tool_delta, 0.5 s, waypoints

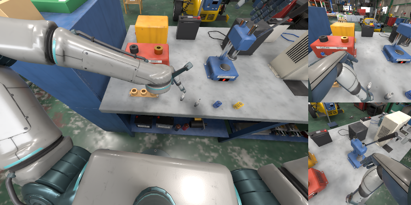R 303 133 428, -46 87 20, 84 35 41, 93, tips 15 -10 122, 21 103 119, 4 105 123, -13 105 119, -28 101 98. L 119 373 336, 63 77 9, 22 -7 -97, 65, tips 15 10 122, 16 -103 119, 6 -36 87, -9 -32 79, -18 -32 71. Camera 1429, 0 86 51, 100 0 0

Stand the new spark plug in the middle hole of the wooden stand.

R500499500 L496505507498500500498t500497500i500502501m500500500r500500500l500500500
